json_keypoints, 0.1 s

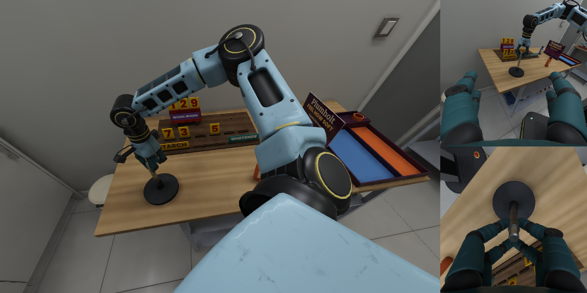R 485 -200 972, 0 0 -100, 100 6 0, 9, tips 19 -12 130, 19 13 131, -19 4 127, -19 -5 128. L 454 262 1114, 19 -95 -26, -95 -24 18, 112, tips 19 66 131, 19 -66 131, -19 -66 131, -19 66 131. Base. Head -54 47. Camera 101 -64 1426, 40 -55 -73, -81 -59 0
{"right": {"points": [484.9, -199.5, 1092.0, 470.3, -200.5, 972.1, 498.9, -198.7, 972.0], "thumb": [18.6, -11.9, 130.1], "index": [18.6, 13.0, 130.7], "middle": [-18.6, 4.2, 127.5], "ring": [-18.6, -5.3, 127.6]}, "left": {"points": [431.4, 375.2, 1144.9, 391.8, 245.6, 1126.1, 517.2, 277.6, 1101.8], "thumb": [18.6, 66.1, 131.0], "index": [18.6, -66.2, 131.0], "middle": [-18.6, -66.2, 131.0], "ring": [-18.6, 66.2, 131.0]}, "base": [0.0, 0.0, 0.000], "head": [-0.942, 0.822]}

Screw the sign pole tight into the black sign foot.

{"right": {"points": [473.7, -195.9, 1092.5, 465.2, -190.0, 972.6, 481.5, -201.6, 972.5], "thumb": [18.7, 13.9, 115.2], "index": [18.6, -27.0, 102.7], "middle": [-18.6, -25.8, 104.4], "ring": [-18.6, 24.5, 104.6]}, "left": {"points": [431.4, 375.8, 1144.8, 391.8, 246.1, 1125.9, 517.2, 278.2, 1101.7]}, "base": [0.1, 0.0, 0.000], "head": [-0.940, 0.822]}
